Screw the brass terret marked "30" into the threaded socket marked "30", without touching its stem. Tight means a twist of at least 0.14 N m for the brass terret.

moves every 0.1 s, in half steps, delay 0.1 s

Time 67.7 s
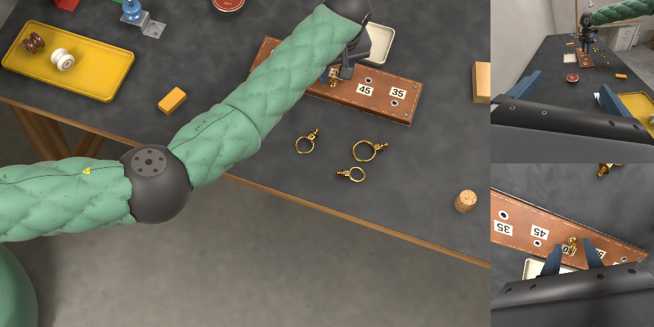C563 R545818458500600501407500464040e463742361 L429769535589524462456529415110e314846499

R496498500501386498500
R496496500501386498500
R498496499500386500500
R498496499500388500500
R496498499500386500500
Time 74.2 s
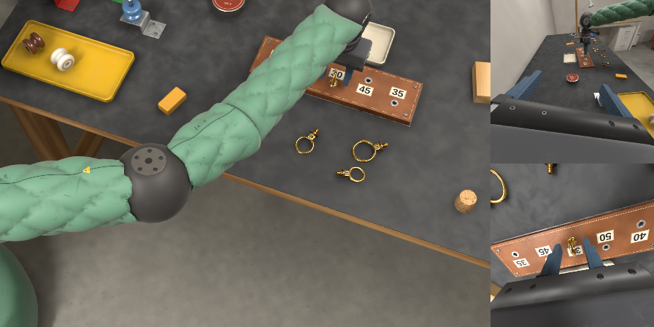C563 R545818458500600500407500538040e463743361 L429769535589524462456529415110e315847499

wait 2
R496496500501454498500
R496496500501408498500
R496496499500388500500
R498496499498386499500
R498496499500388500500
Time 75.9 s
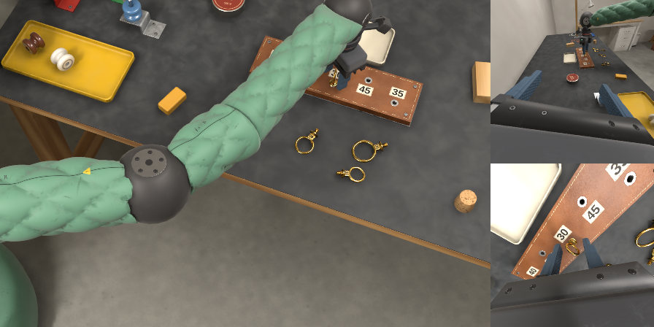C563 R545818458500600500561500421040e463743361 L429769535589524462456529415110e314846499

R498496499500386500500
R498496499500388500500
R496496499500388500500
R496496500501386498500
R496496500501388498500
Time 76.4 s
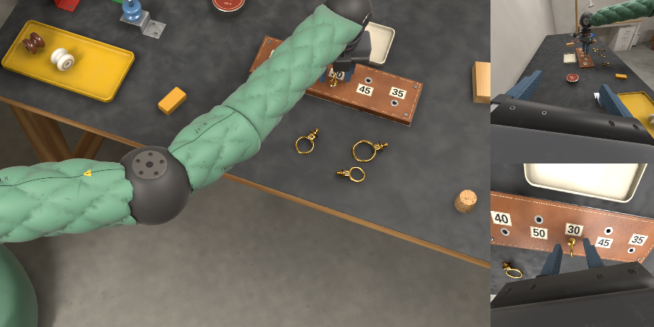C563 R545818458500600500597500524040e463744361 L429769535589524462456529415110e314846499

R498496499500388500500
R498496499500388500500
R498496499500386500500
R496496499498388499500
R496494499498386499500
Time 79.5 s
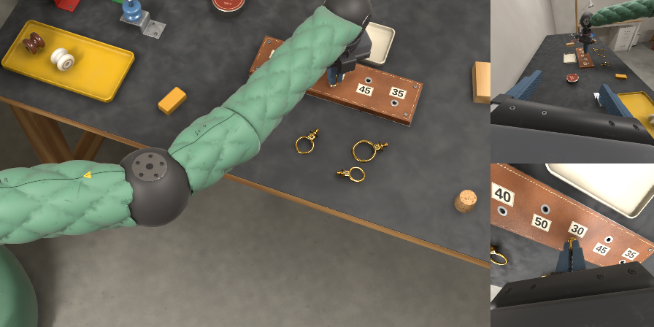C563 R545818457500600500600500510004e463745361 L429769535589524462456529415110e314846499

R499496504500612500500
R499496504500612500500
R499496504500614500500
R499496504500614500500
R500496504500614500500e492506536
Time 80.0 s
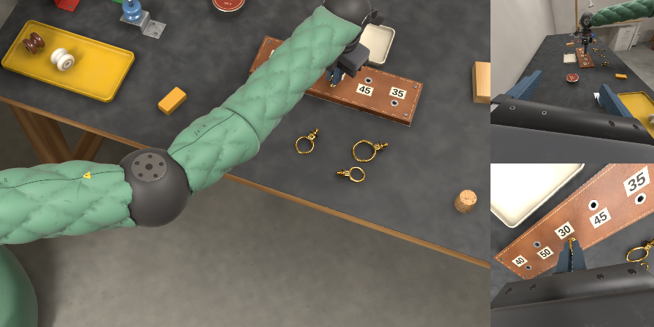C563 R544818457500600500568500426004e463745361 L429769535589524462456529415110e314846499

R501496503500614500500
R501496503501612498500
R501496503501616498500
R501496503501614498500
R501496503501614498500
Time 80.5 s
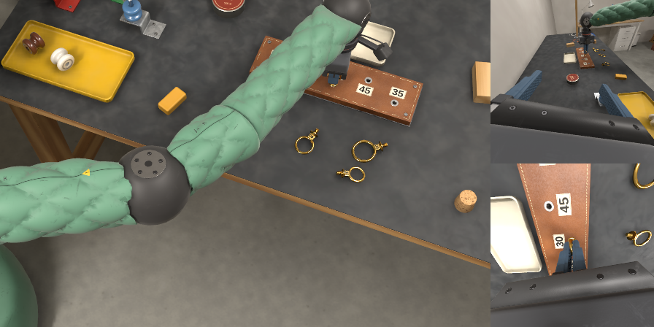C563 R544818458500600500462500408004e463744361 L429769535589524462456529415110e315847499

R500496500501616498500
R500496500500616500500
R500496500500616500500
R500496500500614500500
R498496499500612500500e492504531
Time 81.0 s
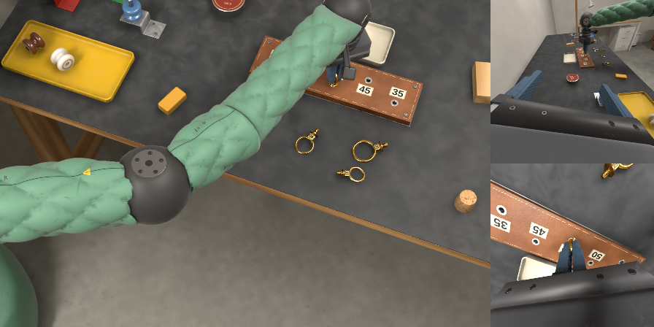C563 R545818458500600500401500488004e463744361 L429769535589524462456529415110e315847499

R498496499500606500536
R498496499500568500500
R496496499500526500500
hold
hold
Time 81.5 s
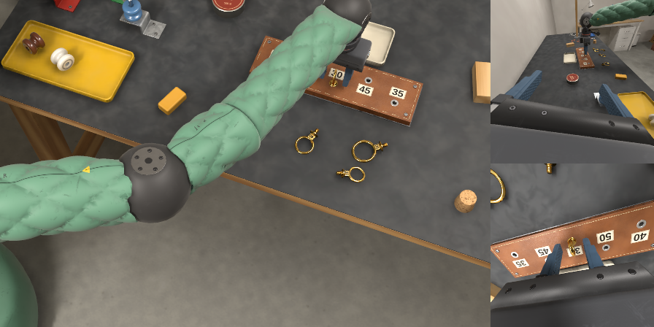C563 R545819458500600500408500538040e463742361 L429769535589524462456529415110e314846499

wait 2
R498496499500452500500
R498496499498406499500
R498496499499386497500
R496496500501388498500
R496496499500386500500
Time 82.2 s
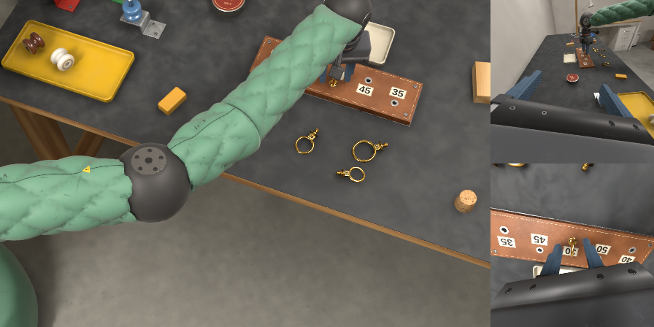C563 R545818458500600500401500485040e463743361 L429769535589524462456529415110e314846499

R496496499500388500500
R498496499500388500500
R498496499500388500500
R496496500500388500500
R496496499501388498500
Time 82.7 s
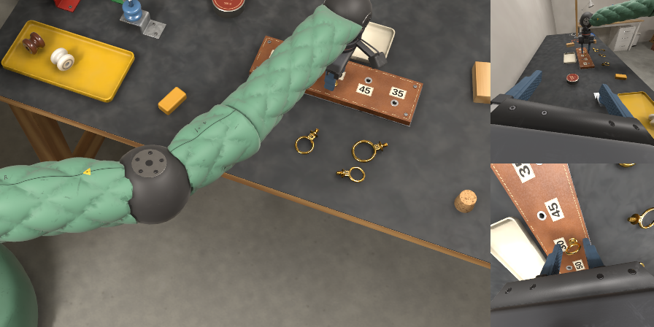C563 R545818458500600500463500407040e463744361 L429769535589524462456529415110e314846499

R496496499501386498500
R498496499500386500500
R497496501500386500500
R496496500500386500500
R496496499501386498500
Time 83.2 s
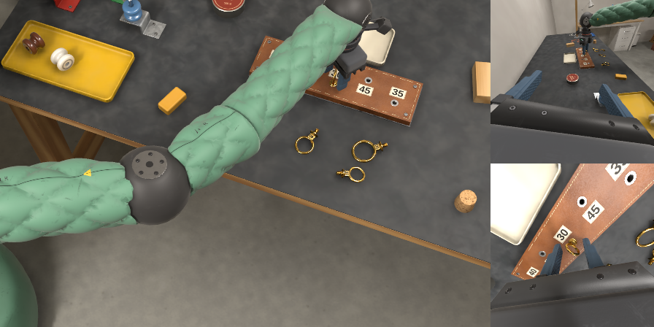C563 R545818458500600500569500428040e463745361 L429769535589524462456529415110e314846499

R498496499501386498500
R498496499500386500500
R496496499500386500500
R496496499500386500500
R498496499500388500500
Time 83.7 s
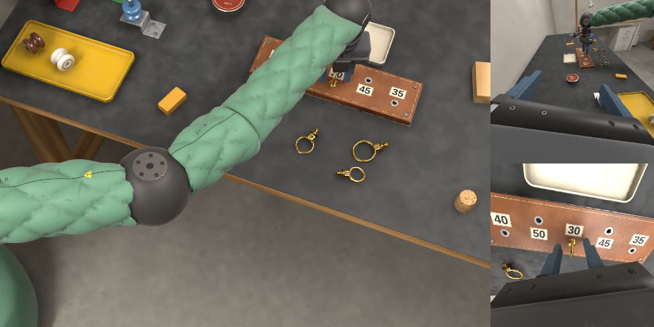C563 R545818458500600500597500523040e463745361 L429769535589524462456529415110e314846499

R497494501500386500500
R496496499501384498500
R496496499501388498500
R496496499500386500500
R497496501498386499500e493506538
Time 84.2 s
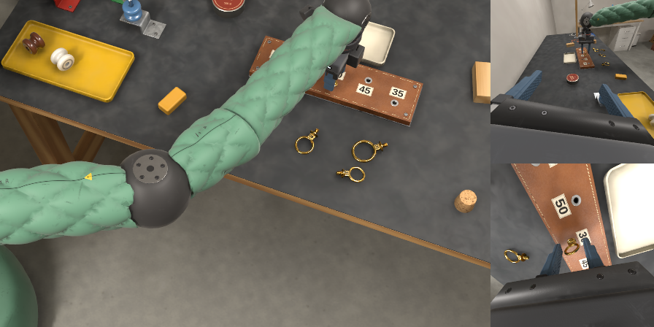C563 R545818458500600501529499596040e463746361 L429769535589524462456529415110e314846499

R498496499498386499500
R498494499500386500500
R496494499500396500500
R496498499500434500500
R496496500500476500500
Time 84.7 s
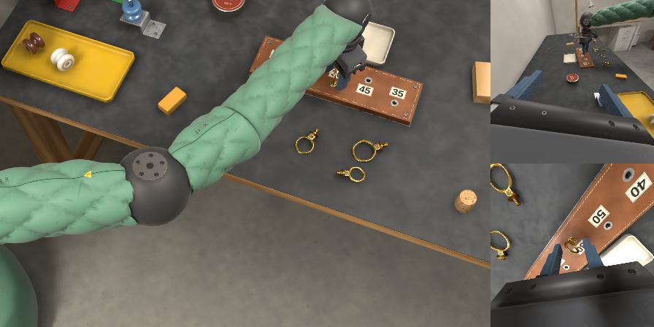C563 R545818458500600500436500577040e463745361 L429769535589524462456529415110e315847499

hold
R496496499500500500460
hold
hold
hold
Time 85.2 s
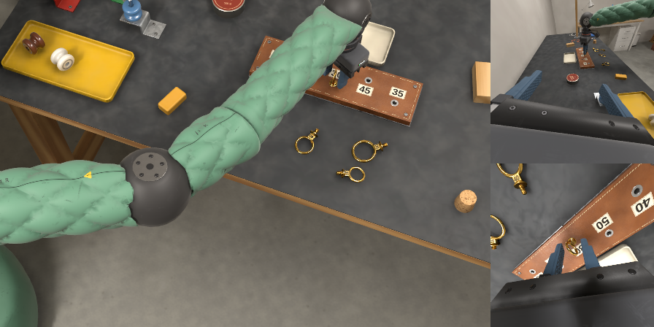C563 R545818458500600500433500574022e463745361 L429769535589524462456529415110e315847499

R497496501
hold
hold
hold
R497496501501546498500
R497496501501592498500
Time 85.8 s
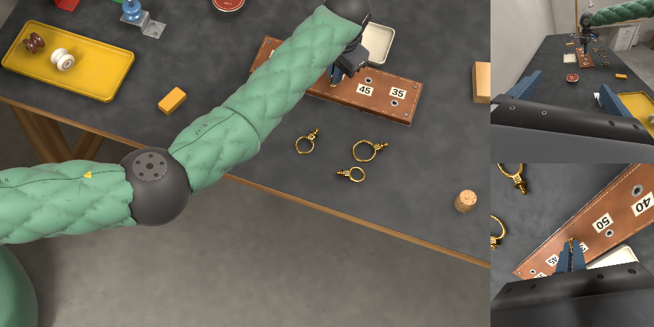C563 R545818458500600500443500582004e463745361 L429769535589524462456529415110e315847499

R497496501500610500500
R497496501500612500500
R497496501501614498500
R497496501501614498500
R497496501500612500500
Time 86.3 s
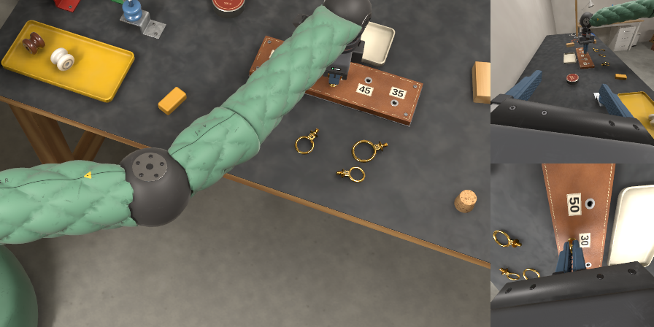C563 R545818458500600500539500592004e463745361 L429769535589524462456529415110e315847499

R497496501501614498500
R497496503501614498500e494504532
R497496501500612500500
R497496503500612500500
R497496503501610498500
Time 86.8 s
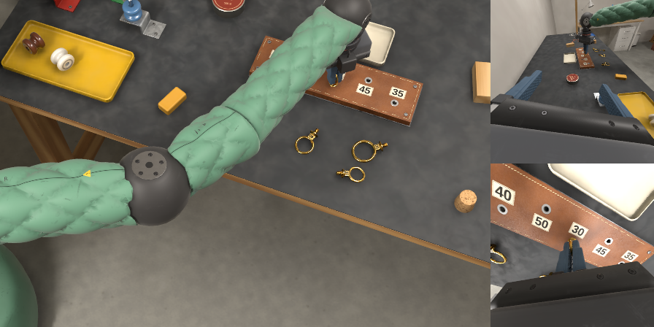C563 R545818458500600500599500514004e463744361 L429769535589524462456529415110e314846499

R497496503501612498500
R499496502500612500500
R499496502500612500500
R499496504501610498500
R499496502501614498500
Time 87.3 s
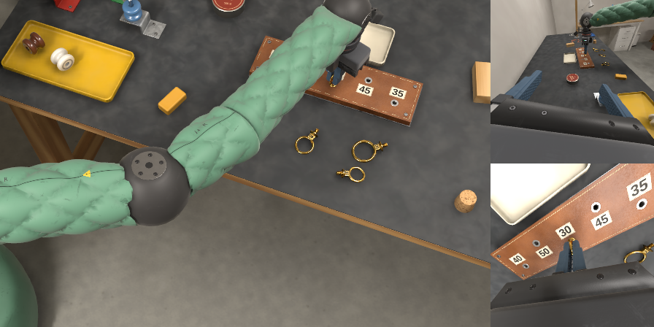C563 R545819458500600500565500424004e463744361 L429769535589524462456529415110e314846499

R499496502500614500500
R499496502500612500500
R499496502501614498500
R499496502501612498500
R499496502500612500500e491504533
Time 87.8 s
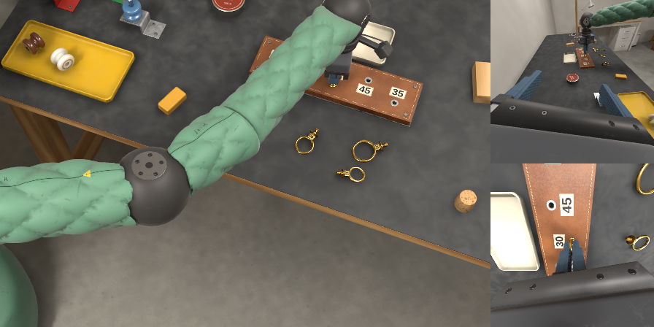C563 R545819458500600500478500402004e463744361 L429769535589524462456529415110e314846499

R499496502500614500500
R499496502501606498536
R499496502501566498500
R498496499500524500500
hold
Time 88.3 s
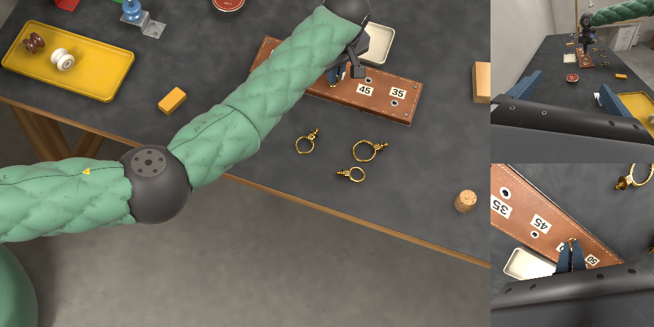C563 R545819458500600500414500449004e463743361 L429769535589524462456529415110e314847499

hold
hold
R497496501
hold
hold
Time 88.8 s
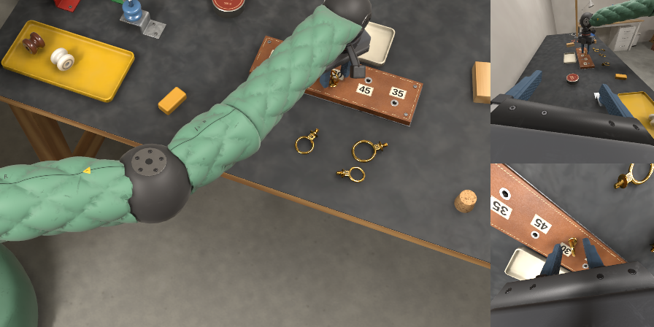C563 R545819458500600500414500449040e463743361 L429769535589524462456529415110e314847499

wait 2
R496496499500458500500
R496496499500414500500
R496496499501394498500
R498496499501392498500
R498496499500392500500
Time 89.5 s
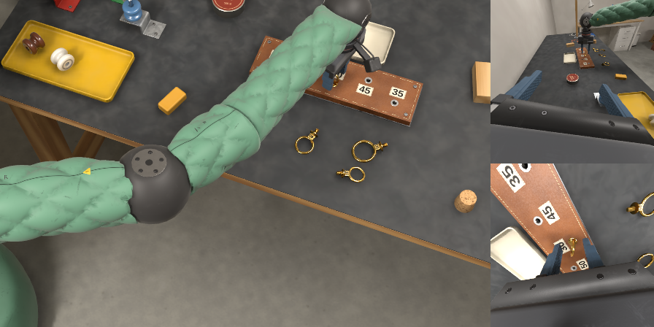C563 R545819458500600500458500409040e463744361 L429769535589524462456529415110e314847499

R496496499500394500500
R496496499500394500500
R496496499501392498500
R496496499501396498500
R499496497500394500500
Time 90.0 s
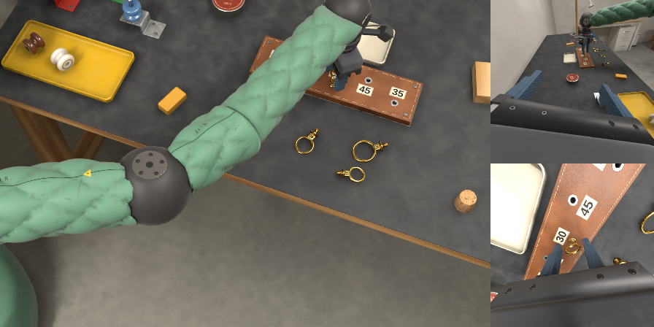C563 R545819458500600500552500415040e463744360 L429769535589524462456529415110e314847499

R498496499500394500500
R496496500500392500500
R496496499501394498500
R496496499501394498500
R498496499500394500500
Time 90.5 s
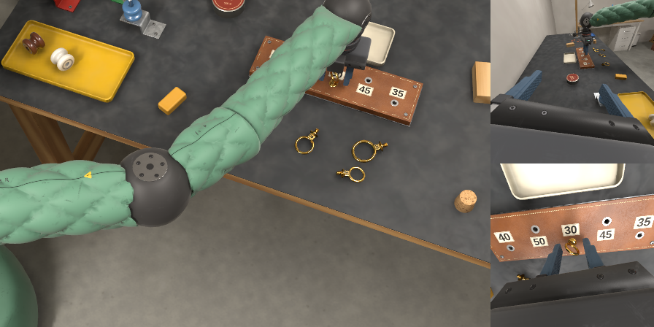C563 R545819458500600500599500486040e463745360 L429769535589524462456529415110e314847499

R498496499500400500500
R497496501500436500500
R496496499
hold
R496494499500500500460
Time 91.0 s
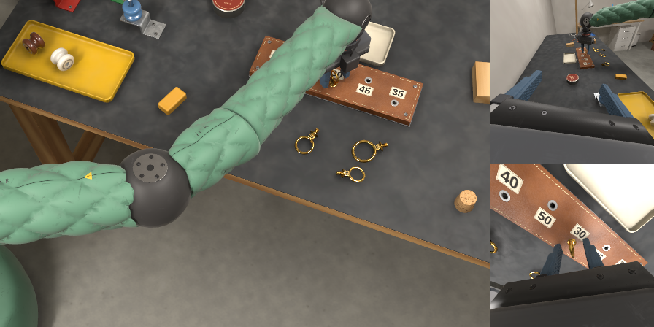C563 R545819458500600500586500551040e463746361 L429769535589524462456529415110e314847499

hold
hold
hold
hold
hold
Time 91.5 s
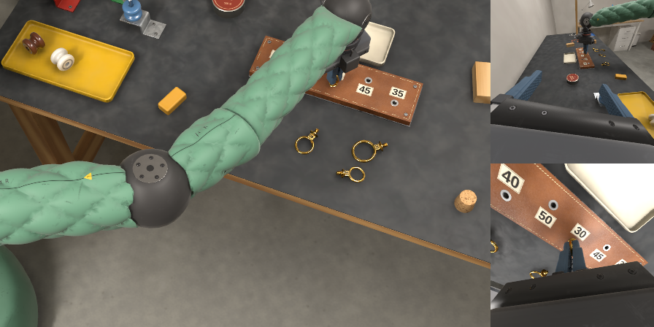C563 R545819458500600501586500551004e463745360 L429769535589524462456529415110e314847499

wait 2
R498496499498510499500
R498496499498520499500
R498496499501526498500
R498496499501530498500e494504530
R498496499500532500500
